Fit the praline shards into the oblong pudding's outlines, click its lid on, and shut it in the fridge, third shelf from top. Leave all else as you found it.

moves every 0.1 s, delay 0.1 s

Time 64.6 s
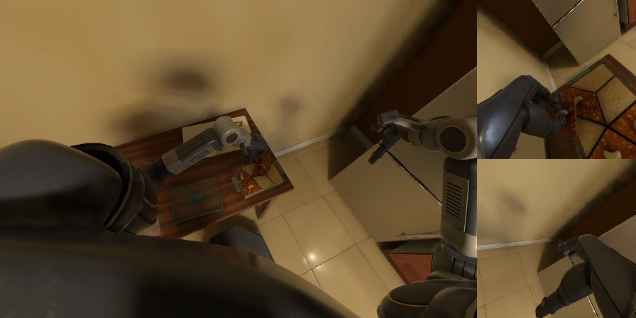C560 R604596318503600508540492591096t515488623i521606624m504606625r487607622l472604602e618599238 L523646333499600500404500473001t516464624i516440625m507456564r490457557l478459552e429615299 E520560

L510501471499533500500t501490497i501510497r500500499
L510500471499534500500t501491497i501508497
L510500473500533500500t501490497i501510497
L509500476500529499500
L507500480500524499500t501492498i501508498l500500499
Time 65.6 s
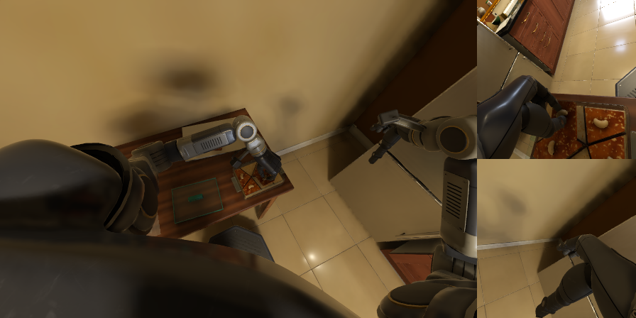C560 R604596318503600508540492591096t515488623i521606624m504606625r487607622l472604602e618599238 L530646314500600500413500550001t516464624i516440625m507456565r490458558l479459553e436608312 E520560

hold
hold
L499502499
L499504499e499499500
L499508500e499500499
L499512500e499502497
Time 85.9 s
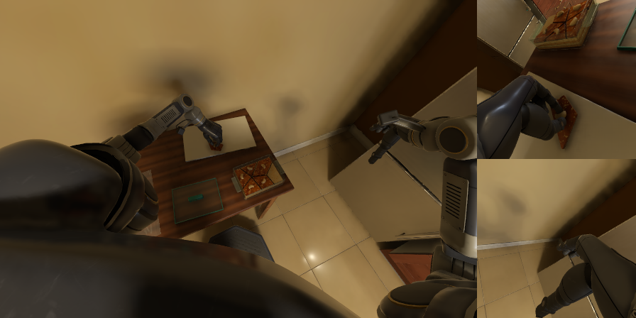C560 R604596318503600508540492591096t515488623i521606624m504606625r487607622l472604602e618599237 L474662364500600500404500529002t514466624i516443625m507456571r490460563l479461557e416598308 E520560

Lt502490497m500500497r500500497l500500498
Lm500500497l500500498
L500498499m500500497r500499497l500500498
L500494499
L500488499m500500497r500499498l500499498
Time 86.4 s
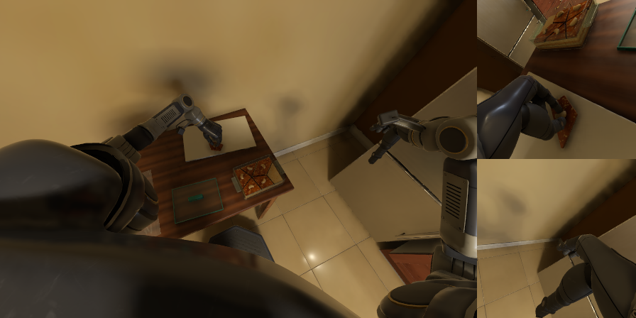C560 R604596318503600508540492591096t515488623i521606624m504606625r487607622l472604602e618599237 L474662364500600500404500529001t515466624i517443625m507456566r490460558l479460553e416597308 E520560

L500484499
L500481498
L499482499t503490497m500499499r500499499l500499499
L499486499
L500491499
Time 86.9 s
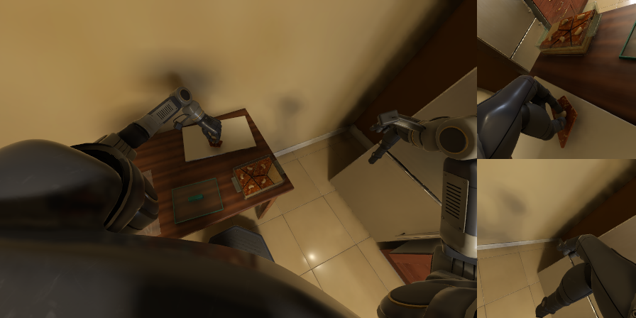C560 R604596318503600508540492591096t515488623i521606624m504606625r487607622l472604602e618599237 L474653364500600500404500529002t515466624i517443625m507456563r490459556l478459551e413595308 E520560

Lr499498499
hold
hold
hold
L505498495500502500500
L511497491500504500500
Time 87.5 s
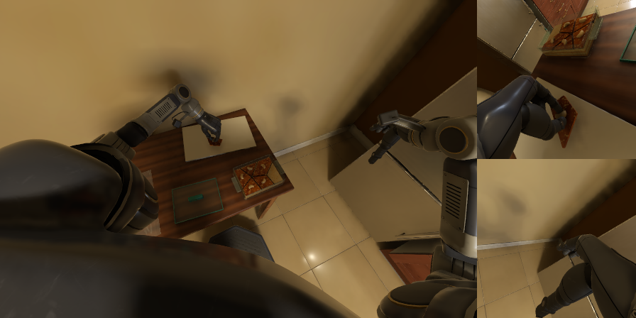C560 R604596318503600508540492591096t515488623i521606624m504606625r487607622l472604602e618599237 L474652364500600500404500529002t515466624i517443625m507455563r490457555l478458551e414595308 E520560

L520495486500507501500e505497507
L529492482500511500500e508496511
L537490477500514500500e513497513
L541490473500515500500e517498515
L543491472500516500500e521498517
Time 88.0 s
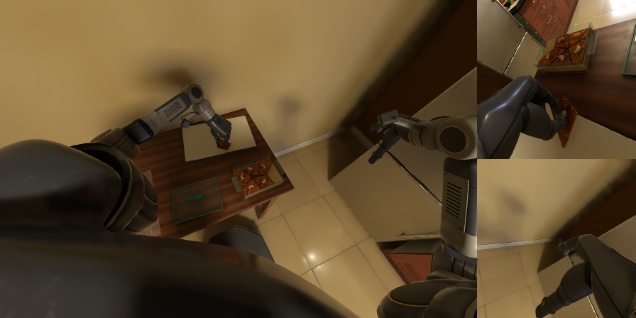C560 R604596318503600508540492591096t515488623i521606624m504606625r487607622l472604602e618599237 L490648354499600500412499548002t515466624i517443625m507455563r490457555l478458551e419593314 E520560

L544493472500516500500e525498518
L544496472500516500500e529498518
L544498472500516499500e532499517
L544500472500516499500e536499516
L543500472500516500500e540499515
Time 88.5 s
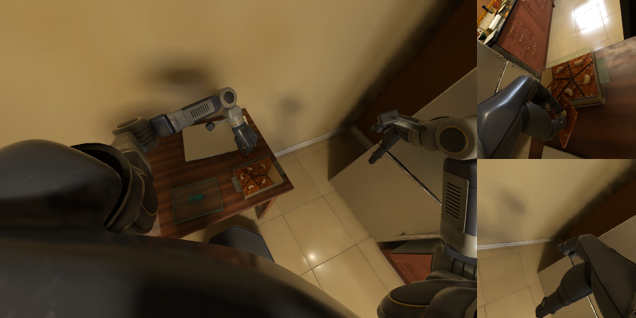C560 R604596318503600508540492591096t515488623i521606624m504606625r487607622l472604602e618599237 L514646339500600500431499572002t516466624i517443625m507455563r490457555l478458551e435592323 E520560

L543500471500516500500e543498514
L543501472500515499500e545497511
L538501476500514499500e543496507
L531500479500512499500e538496504
L522500485500508500500
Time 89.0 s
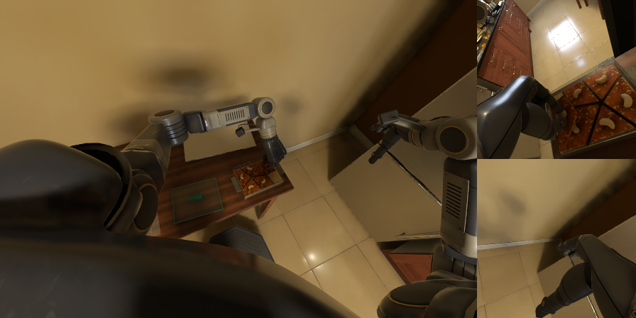C560 R604596318503600508540492591096t515488623i521606624m504606625r487607622l472604602e618599237 L537647325499600500455500589002t516466624i517443625m507455563r490457555l478458551e458591329 E520560

L513500491500505500500
L505500495
hold
L498499499500500499500
hold
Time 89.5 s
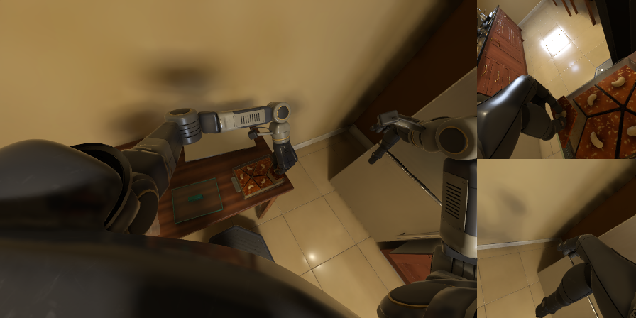C560 R604596318503600508540492591096t515488623i521606624m504606625r487607622l472604602e618599237 L543647321499600500461500592002t516466624i517443625m507455563r490457555l478458551e462590329 E520560

L499500500
L499502500
L499504500
L498508500
L498512500
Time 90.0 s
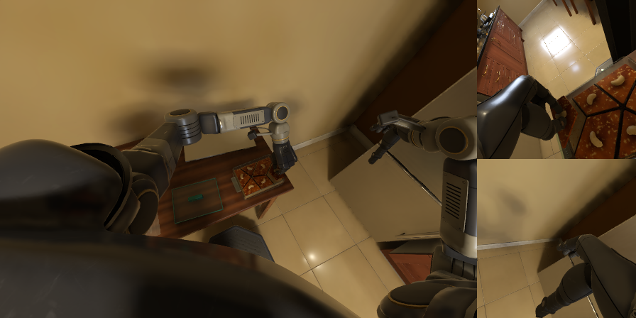C560 R604596318503600508540492591096t515488623i521606624m504606625r487607622l472604602e618599237 L543648322500600500461500592002t516466624i517443625m507455563r490457555l478458551e462591328 E520560

L498513500
L498512499
L499509499
L499506499
L499503499
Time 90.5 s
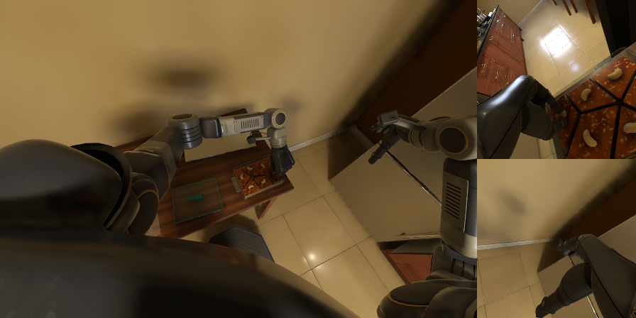C560 R604596318503600508540492591096t515488623i521606624m504606625r487607622l472604602e618599237 L542655322500600500461500592002t516466624i517443625m507455563r490457555l478458551e463594327 E520560

L499501499
L499500500
hold
hold
Lt502492498i501507498
Lt501497499i500502499
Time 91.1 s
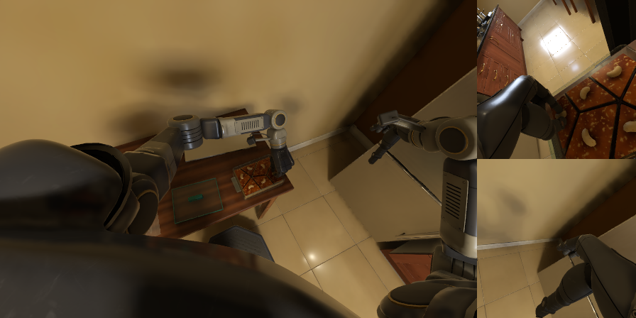C560 R604596318503600508540492591096t515488623i521606624m504606625r487607622l472604602e618599237 L542656322500600500461500592002t516466624i517443625m507455563r490457555l478458551e463594326 E520560

Lt500501500i500499500
Lt500502500i500498500
Lt500503500i500497500
Li500498500
Li499497500m500500502r500501501l500501501
